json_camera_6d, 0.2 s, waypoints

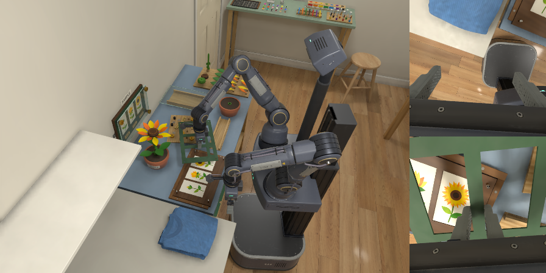R -30 46 1660, -2 69 73, -13 -72 68, 19. L 101 257 1256, -2 69 72, 4 -72 69, 110. Base. Camera 1335, 2 -69 -72
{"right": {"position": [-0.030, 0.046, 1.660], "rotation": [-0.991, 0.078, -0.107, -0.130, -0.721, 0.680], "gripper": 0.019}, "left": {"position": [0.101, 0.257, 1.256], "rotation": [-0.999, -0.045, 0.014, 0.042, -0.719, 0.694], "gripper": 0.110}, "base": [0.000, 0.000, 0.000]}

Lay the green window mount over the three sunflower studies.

{"right": {"position": [-0.028, 0.123, 1.609], "rotation": [-0.997, -0.074, 0.035, 0.078, -0.718, 0.692], "gripper": 0.012}, "left": {"position": [0.101, 0.257, 1.257], "rotation": [-0.999, -0.045, 0.013, 0.042, -0.719, 0.693], "gripper": 0.110}, "base": [0.001, 0.000, 0.000]}
